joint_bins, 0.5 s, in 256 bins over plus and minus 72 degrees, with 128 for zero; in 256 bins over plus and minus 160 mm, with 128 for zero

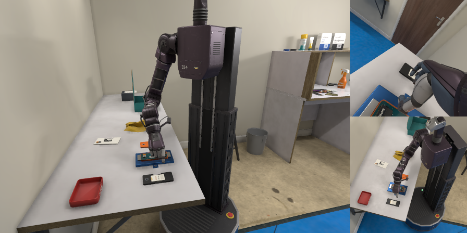R joints 4 22 -41 109 30 -60 -5, 338 15 803, -10 9 -99, 64 76 0, 34, tips 13 6 96, 13 71 95, 6 36 62, -9 33 55, -18 33 49. Torso joints 755. Base. Camera 858 509 1257, -73 -59 -34, -63 78 -1

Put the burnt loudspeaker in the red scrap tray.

111 147 134 144 133 137 128 97 128 126 125 128 127 124 128 128 128 128 128 128 128 128 128 128 128 128 128
